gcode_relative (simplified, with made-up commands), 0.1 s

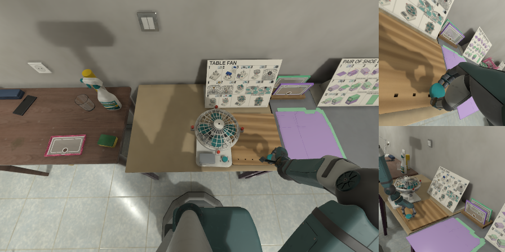R 383 426 68, 2 -1 -100, 60 80 0, 38, tips 15 20 124, 21 72 125, 4 72 125. Base. Head 90 65. Camera -59 234 884, 0 42 -91, 100 0 0

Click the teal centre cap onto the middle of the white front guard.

G91 G1 X-0.7 Y0.6 Z24.6 A0.0 B0.0 C0.0 S22.9
